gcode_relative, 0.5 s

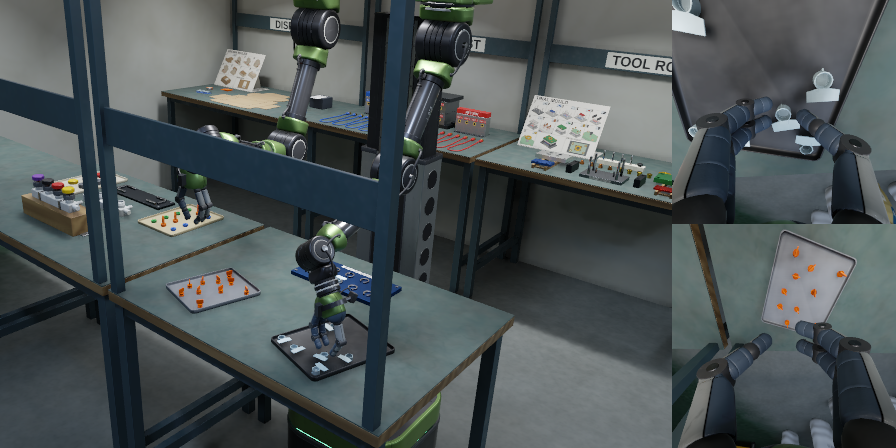R 564 -260 1048, 0 0 -100, -10 100 0, 26, tips 0 -22 145, 12 21 147, -12 21 147. L 604 261 857, -4 -5 -100, 27 96 -6, 26, tips 0 22 145, 12 -21 146, -12 -21 147. Base. Camera 1707 1076 1727, -75 -55 -37, -60 80 4

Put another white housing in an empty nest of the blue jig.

T1 G91 G1 X0.0 Y0.2 Z0.0 A0.0 B0.0 C0.0 S26.2
T2 G91 G1 X-0.6 Y-2.2 Z-9.0 A0.3 B-0.1 C-0.3 S26.2
